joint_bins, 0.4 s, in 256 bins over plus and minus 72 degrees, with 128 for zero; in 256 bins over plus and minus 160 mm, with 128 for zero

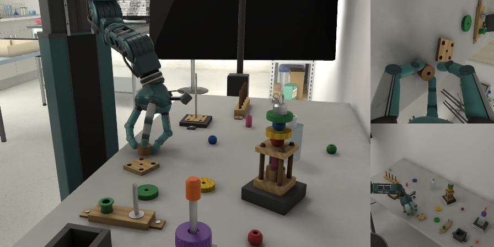R joints 12 5 79 15 -63 72, 487 -123 29, 34 -51 -79, -21 -86 47, 33, tips 0 -27 152, 18 10 149, -23 13 151. Torso joints 811. Base. Camera 1193 -589 372, -72 61 -33, 65 76 -1

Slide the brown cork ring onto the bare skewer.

128 125 145 128 114 129 26 128 128 128 128 129 129 128 128 128 128 128 128 128
